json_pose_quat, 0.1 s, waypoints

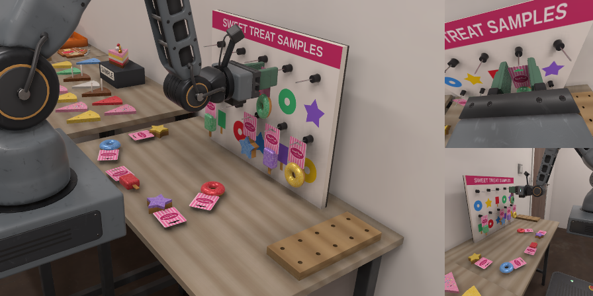R 564 37 281, 100 0 0, 0 -100 0, 33. Camera -63 -700 571, 52 73 -43, 82 -57 3
{"arm": {"position": [0.564, 0.037, 0.281], "rotation": [0.002, -0.705, -0.001, -0.709], "gripper": 0.033}}

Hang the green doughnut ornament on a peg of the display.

{"arm": {"position": [0.572, 0.037, 0.281], "gripper": 0.029}}
